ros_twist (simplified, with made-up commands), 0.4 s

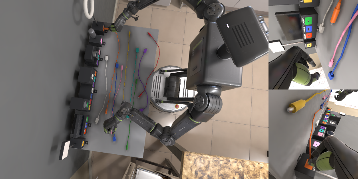R 631 -265 47, 87 6 -49, -8 100 -1, 0, tips 15 38 125, 16 53 126, 6 44 67, -10 40 59, -21 41 53. L 502 462 65, -11 81 -58, -99 -16 -2, 8, tips 15 -30 124, 15 -63 125, 6 -44 74, -10 -40 66, -21 -39 59. Base. Camera 373 306 1131, 2 -14 -99, -99 -14 1

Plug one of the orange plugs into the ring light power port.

right_twist: {linear: {x: 0.011, y: 0.003, z: 0.004}, angular: {x: -0.04, y: -0.01, z: -0.15}}
right_gripper: {position: 0.000}
right_thumb: {thumb_x: 0.003, thumb_y: 0.010, thumb_z: -0.007}
right_index: {index_x: 0.002, index_y: -0.009, index_z: -0.006}
right_middle: {middle_x: 0.000, middle_y: 0.003, middle_z: -0.007}
right_ring: {ring_x: -0.002, ring_y: 0.002, ring_z: -0.003}
right_little: {little_x: -0.001, little_y: 0.002, little_z: -0.003}
left_twist: {linear: {x: 0.000, y: 0.000, z: 0.000}, angular: {x: 0.00, y: 0.00, z: 0.00}}
left_gripper: {position: 0.008}
left_thumb: {thumb_x: 0.000, thumb_y: 0.000, thumb_z: 0.000}
left_index: {index_x: 0.000, index_y: 0.000, index_z: 0.000}
left_middle: {middle_x: 0.000, middle_y: 0.000, middle_z: 0.000}
left_ring: {ring_x: 0.000, ring_y: 0.000, ring_z: 0.000}
left_little: {little_x: 0.000, little_y: 0.000, little_z: 0.000}
cmd_vel: {linear: {x: 0.000, y: 0.000}, angular: {z: 0.000}}
